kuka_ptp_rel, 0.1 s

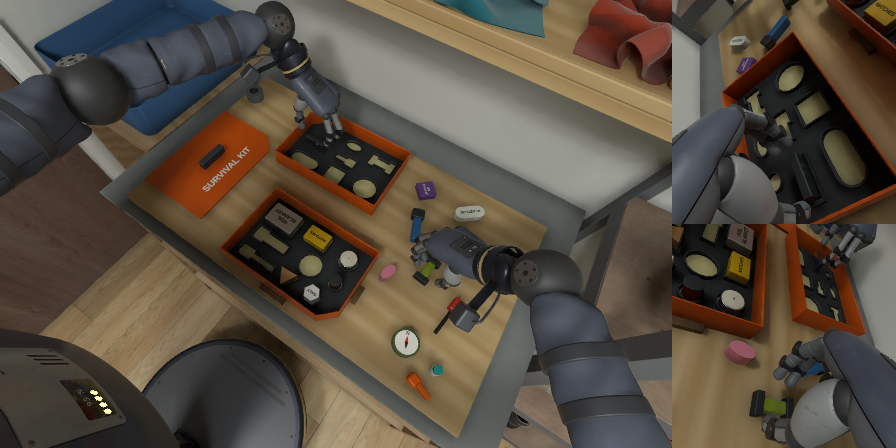R joints 86 63 -98 96 113 -50 -45, 529 -257 76, 0 0 -100, 39 92 0, 36, tips 14 21 125, 23 72 126, 7 72 125, -10 40 66, -21 39 59. L joints 79 14 -75 37 105 -75 -71, 677 103 71, 0 6 -100, -5 100 6, 55, tips 15 -11 124, 24 -82 125, 7 -81 125, -10 -41 58, -22 -40 53. Torso joints 647. Base. Camera 254 -207 642, 40 22 -89, 56 -83 4

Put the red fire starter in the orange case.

R: PTP_REL {A1 0.47, A2 1.06, A3 -0.77, A4 1.61, A5 -3.20, A6 1.85, A7 5.67}
R: GRIP(36.4)
L: PTP_REL {A1 0.54, A2 2.17, A3 0.44, A4 2.27, A5 -0.31, A6 0.19, A7 2.79}
L: GRIP(55.6)
